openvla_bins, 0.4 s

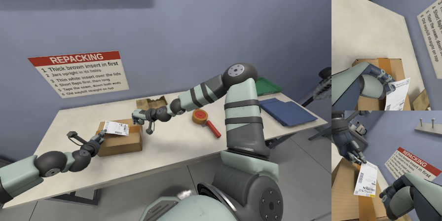R -166 67 596, -44 60 67, -78 -62 4, 0, tips 17 37 67, 15 40 104, 5 37 62, -8 34 56. L -318 110 572, 30 -57 77, 64 -47 -60, 0, tips 13 -34 104, 20 -44 105, 4 -40 104, -8 -37 46. Base. Head -30 46. Camera 648, 0 -69 -72

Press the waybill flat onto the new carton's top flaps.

128 128 128 128 128 128 0 128 128 128 128 128 128 128 128 128 128 128 128 130 132 134 128 128 128 0 128 128 128 128 128 128 128 128 128 128 128 128 128 128 128 128 128
